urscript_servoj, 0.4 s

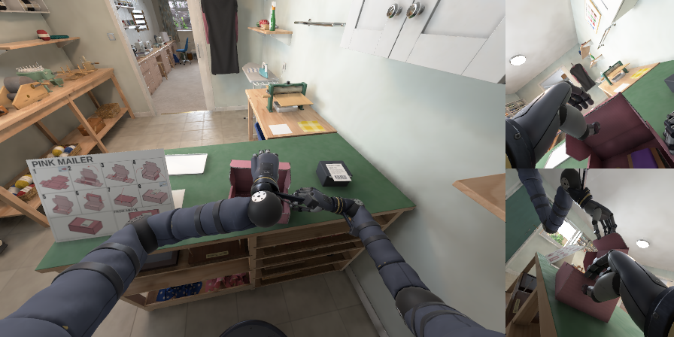R joints 18 30 -11 69 130 -83 -96, 506 -184 67, 14 86 -49, 9 48 87, 15, tips 15 34 124, 21 62 125, 4 66 127, -12 61 122, -28 63 109. L joints 56 8 -74 114 -17 -93 68, 536 -82 237, 66 -8 -75, -74 10 -66, 37, tips 15 -20 124, 21 -73 125, 4 -73 125, -12 -74 121, -27 -75 109. Torso joints 737. Base. Head -3 42. Camera 132 -5 605, 74 -4 -67, -5 -100 0
servoj([0.3146, 0.5187, -0.1908, 1.2016, 2.2686, -1.4410, -1.6765]) # right
rq_move(214) # right
set_thumb([0.015, 0.034, 0.124]) # right
set_index([0.021, 0.062, 0.125]) # right
set_middle([0.004, 0.066, 0.127]) # right
set_ring([-0.012, 0.061, 0.122]) # right
set_little([-0.028, 0.063, 0.109]) # right
servoj([0.9812, 0.1425, -1.2917, 1.9973, -0.2923, -1.6192, 1.1914]) # left
rq_move(156) # left
set_thumb([0.015, -0.020, 0.124]) # left
set_index([0.021, -0.073, 0.125]) # left
set_middle([0.004, -0.073, 0.125]) # left
set_ring([-0.012, -0.074, 0.121]) # left
set_little([-0.027, -0.075, 0.109]) # left
set_torso([0.737])
set_base([0.000, 0.000, 0.0000])
set_head([-0.0529, 0.7313])

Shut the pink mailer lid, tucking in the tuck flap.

servoj([0.3175, 0.5158, -0.1995, 1.1931, 2.2576, -1.4384, -1.6756]) # right
rq_move(253) # right
set_thumb([0.015, 0.033, 0.124]) # right
set_index([0.021, 0.060, 0.125]) # right
set_middle([0.004, 0.056, 0.124]) # right
servoj([0.9753, 0.1484, -1.2953, 1.9944, -0.3048, -1.6068, 1.2034]) # left
rq_move(155) # left
